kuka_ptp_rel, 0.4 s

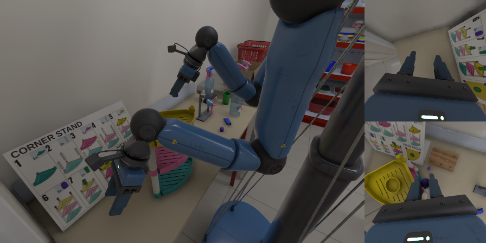R joints -43 15 126 -8 -111 -170, 441 85 1185, 45 24 -86, 47 -88 0, 23. L joints 39 -10 128 -12 -90 -159, 345 485 1054, 23 45 -86, 89 -46 0, 48. Torso joints 831. Base. Camera 55 606 1460, 47 -70 -54, -83 -56 0

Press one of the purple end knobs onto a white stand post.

R: PTP_REL {A1 -3.59, A2 6.66, A3 -10.47, A4 -0.06, A5 3.75, A6 0.19}
R: GRIP(0.1)
L: PTP_REL {A1 -0.06, A2 -0.11, A3 0.17, A4 -0.04, A5 -0.03, A6 0.04}
